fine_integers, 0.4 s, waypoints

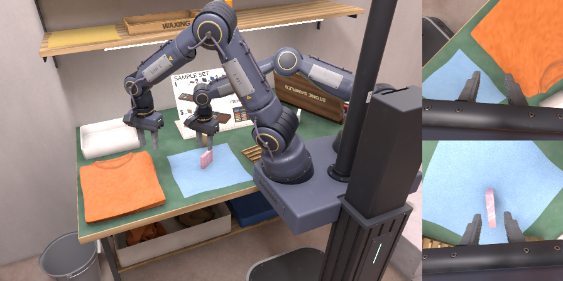R 379 316 918, 0 0 -100, 81 58 0, 36. L 301 541 1032, 0 0 -100, 71 71 1, 40. Base. Camera -602 639 1614, 79 -28 -55, -36 -93 -4
37880,31635,91768,-14312,-27960,-46,3627,30144,54121,103232,12052,28999,91,4004,0,0,0

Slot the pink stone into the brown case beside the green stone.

37615,31225,87552,-14312,-27961,-18,3627,30149,54138,103221,12051,28999,89,4004,-2,-12,0
